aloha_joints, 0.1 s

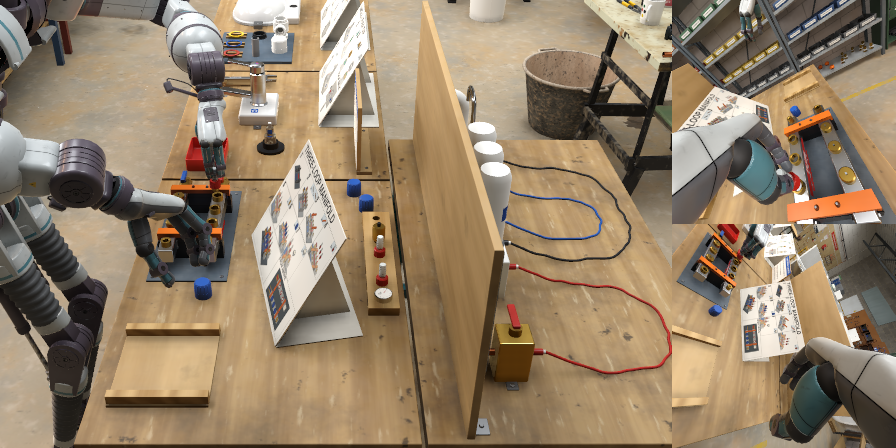R joints 65 110 -64 119 109 -33 -63, 488 -589 335, 37 -30 -88, 58 82 -4, 52, tips 21 22 153, 30 94 155, 6 94 155. L joints 70 55 -79 129 66 -52 -2, 456 52 154, 1 0 -100, -26 97 0, 5, tips 21 -44 153, 30 -69 154, 6 -70 155. Torso joints 544. Base. Camera 731 -1712 1185, 2 83 -56, 100 -2 1
[1.219, 0.955, -1.381, 2.259, 1.159, -0.913, -0.040, 0.04, 0.021, -0.044, 0.153, 0.030, -0.069, 0.154, 0.006, -0.070, 0.155, 1.129, 1.926, -1.118, 2.076, 1.910, -0.571, -1.093, 0.44, 0.021, 0.022, 0.153, 0.030, 0.094, 0.155, 0.006, 0.094, 0.155, 0.544, 0.000, 0.000, 0.000]

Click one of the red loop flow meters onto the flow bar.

[1.217, 0.950, -1.383, 2.250, 1.159, -0.909, -0.046, 0.00, 0.020, -0.050, 0.151, 0.030, -0.066, 0.153, 0.006, -0.066, 0.153, 1.129, 1.925, -1.118, 2.075, 1.910, -0.571, -1.093, 0.44, 0.021, 0.022, 0.153, 0.030, 0.094, 0.154, 0.006, 0.094, 0.154, 0.544, 0.000, 0.000, 0.000]
